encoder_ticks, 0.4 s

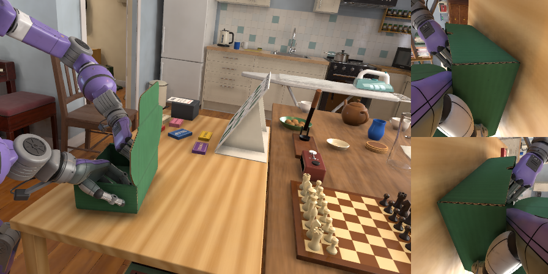R joints 65 54 -76 110 1 -27 -6, 530 -138 821, 79 -15 -60, 17 99 -4, 4, tips 11 36 123, 21 55 123, 5 56 123, -12 56 121. L joints 80 48 -89 99 22 -12 -25, 555 80 821, 80 -7 -60, 10 99 2, 4, tips 11 -34 124, 21 -53 124, 4 -53 124, -13 -54 122. Torso joints 437. Base. Camera 655 -733 1230, 9 93 -36, 99 -5 11
2789,2662,1187,3296,2060,1744,1984,4,11,36,123,21,55,123,5,56,123,-12,56,121,2959,2589,1030,3176,2303,1916,1769,4,11,-34,124,21,-53,124,4,-53,124,-13,-54,122,437,0,0,2048

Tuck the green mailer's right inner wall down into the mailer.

2788,2659,1189,3297,2059,1747,1986,0,11,60,113,20,45,119,5,53,122,-12,52,120,2960,2586,1029,3177,2304,1918,1769,0,13,-62,112,20,-45,119,4,-47,121,-12,-50,120,437,8,68,1983
